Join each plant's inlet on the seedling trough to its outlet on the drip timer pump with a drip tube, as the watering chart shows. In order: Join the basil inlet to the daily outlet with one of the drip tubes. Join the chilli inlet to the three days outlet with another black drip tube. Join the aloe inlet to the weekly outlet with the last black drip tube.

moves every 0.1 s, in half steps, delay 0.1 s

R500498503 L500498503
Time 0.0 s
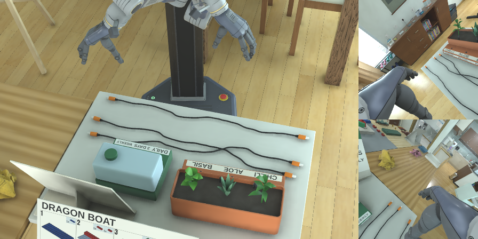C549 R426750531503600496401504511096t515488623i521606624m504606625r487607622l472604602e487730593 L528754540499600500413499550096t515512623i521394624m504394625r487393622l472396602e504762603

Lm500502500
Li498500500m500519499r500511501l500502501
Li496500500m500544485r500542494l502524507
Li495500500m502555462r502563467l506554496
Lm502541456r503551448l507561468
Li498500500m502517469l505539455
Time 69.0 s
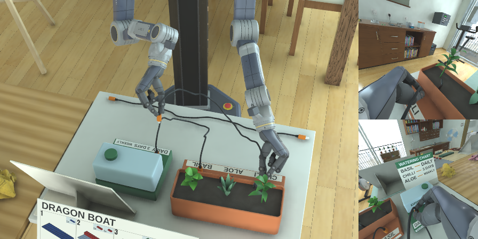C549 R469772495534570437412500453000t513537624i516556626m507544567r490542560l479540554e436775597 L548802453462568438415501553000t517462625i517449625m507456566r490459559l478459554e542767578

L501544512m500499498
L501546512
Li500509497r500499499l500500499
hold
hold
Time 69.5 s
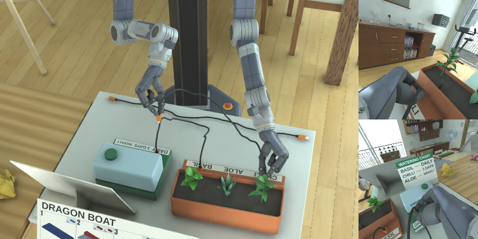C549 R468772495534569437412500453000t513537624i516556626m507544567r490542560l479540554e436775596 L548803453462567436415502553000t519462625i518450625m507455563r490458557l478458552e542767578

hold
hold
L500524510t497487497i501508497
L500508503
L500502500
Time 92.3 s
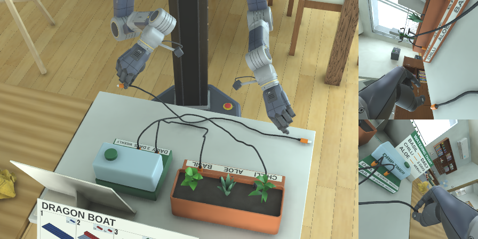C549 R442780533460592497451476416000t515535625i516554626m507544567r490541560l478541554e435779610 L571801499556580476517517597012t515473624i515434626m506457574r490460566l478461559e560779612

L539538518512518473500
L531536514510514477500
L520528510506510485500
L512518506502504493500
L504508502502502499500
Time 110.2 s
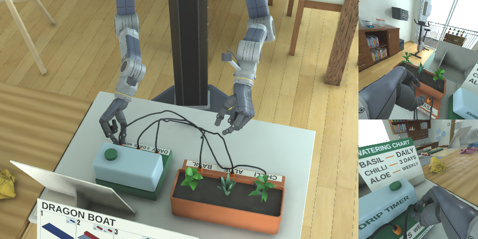C549 R434803491525569432406499465000t518535625i516553626m507544566r490542559l479541553e436780613 L517773477436569466453500588013t515473624i515434625m507457574r490460566l479461560e558771587

R501540507
R502544506
R502536506
hold
R502536506
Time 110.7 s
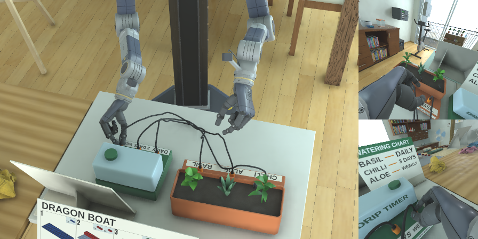C549 R434804492525568431406499465000t519534625i517552625m507544565r490542558l479541552e436780614 L517773477436569466453500588013t515473624i515434625m507457574r490460566l479461560e558771587

hold
R502534506
R501520504
R500506503
R498498501
R500496503i501493498l500499501
R500496503t498506498i500498499m500500502r500500502
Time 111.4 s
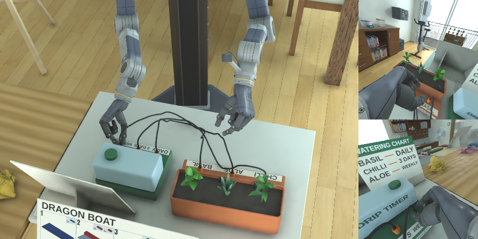C549 R434804492525570433406500465000t518534625i516553625m507544565r490542558l479541552e436780613 L517773477436569466453500588013t515473624i515434625m507457574r490460566l479461560e558771587

R500496503t498499499i499506500m499501504r500500504l501497503
Rt499494500i499512500m499500506r500499505l501499506
Rt499493500i499512500m500501504r500499503l500499505
R498498501t499494500m500500502r500500502
Rm500500502r500500502l500500502
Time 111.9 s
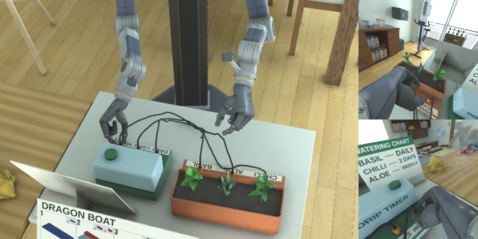C549 R434803492525570433406500465009t515530624i516563625m506544571r490541563l479539558e436780613 L517773477436569466453500588013t515473624i515434625m507457574r490460566l479461560e558771587

Rt500499500
hold
R500498503m500499501r500499501
hold
R498496507m500499501r500499501
R497492510
R495488517
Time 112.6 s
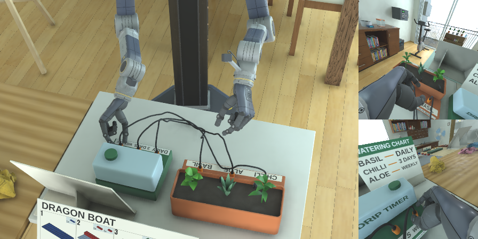C549 R434803492525570433406500465013t515527624i515566625m506544574r490541565l479539560e436780613 L517773477436569466453500588013t515473624i515434625m507457574r490460566l479461560e558771587

R493480521t500496500i500504500 Lt500505500i500495500
R492466522498500501500t500491500i500509500 L501498504t500509500i500491500
R491454525 L504496505
R489446529497500500500 L509492505t500505500
R489438529494500499500 L515490509
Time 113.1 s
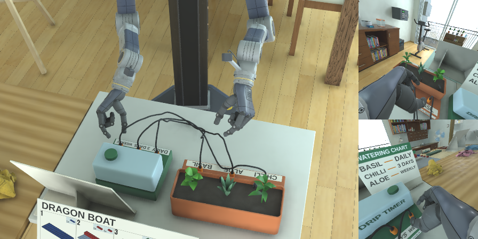C549 R432796497525570433406499465024t515520624i515574625m506543574r490540566l479539560e436781617 L517773477436569466453500588024t515480624i515426625m507457574r490460566l479461560e558771587

R488436530494498499500 L517486512e512498503
R488436530496498501500 L520484512
R490434526498500501500 L523484513
R490436520 L521484514
R491442515504500499500 L520484512
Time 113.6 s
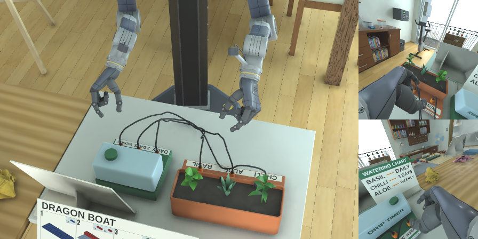C549 R429778505525567430407498464026t515518624i515575625m506543574r490540566l479539560e437781620 L522769480436569466453500588026t515482624i515425625m507457574r490460566l479461560e560771588

R492448509504502499500e483496462 L519488511
R494462505504502499500e485496468 L512490509
R495478504e493496478 L505494506
R500488503 L502496503
hold
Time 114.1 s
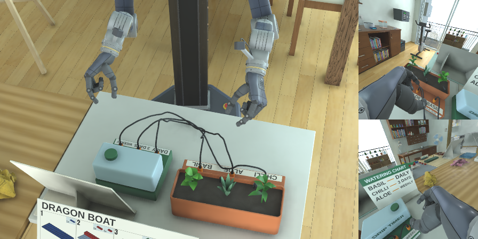C549 R427767507525569432406500465026t515518624i515575625m506543574r490540566l479539560e434780613 L526766482436569466453500588026t515482624i515425625m507457574r490460566l479461560e561772589

hold
hold
hold
hold
R500500503
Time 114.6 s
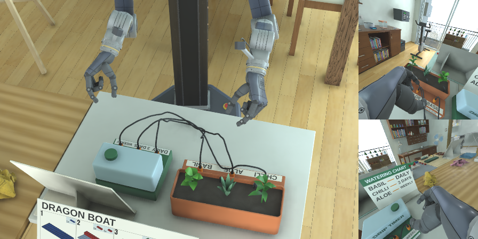C549 R427766507525569432406500465026t515518624i515575625m506543574r490540566l479539560e434780613 L526766482436569466453500588026t515482624i515425625m507457574r490460566l479461560e561772589

hold
hold
hold
hold
hold
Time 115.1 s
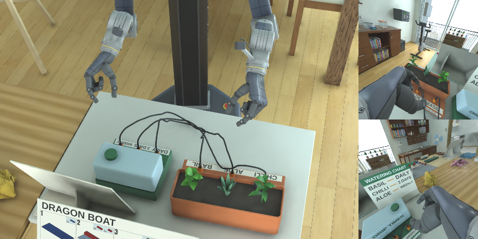C549 R427766507525569432406500465026t515518624i515575625m506543574r490540566l479539560e434780613 L526766482436569466453500588026t515482624i515425625m507457574r490460566l479461560e561772589

done
